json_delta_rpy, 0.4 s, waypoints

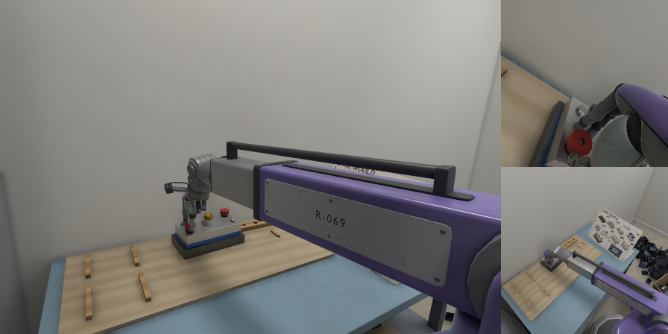R 736 261 105, -1 1 -100, 99 11 -1, 22, tips 13 28 122, 25 64 123, 6 65 122, -8 28 67, -17 31 58. Base. Camera -63 308 473, 94 -27 -23, -27 -96 4

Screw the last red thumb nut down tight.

{"arm": {"position": {"x": 0.1, "y": 0.2, "z": -0.2}, "rotation": {"roll": -0.7, "pitch": -0.8, "yaw": -52.0}, "grip": 0.08, "thumb": {"thumb_x": 5.6, "thumb_y": 21.2, "thumb_z": -7.1}, "index": {"index_x": -2.9, "index_y": -14.0, "index_z": -3.0}, "middle": {"middle_x": 0.4, "middle_y": -8.4, "middle_z": -3.0}, "ring": {"ring_x": -0.1, "ring_y": 0.0, "ring_z": -1.9}, "little": {"little_x": 0.3, "little_y": 0.5, "little_z": 0.0}}, "base": {"forward": -0.1, "left": -0.1, "turn_left": 0.0}}
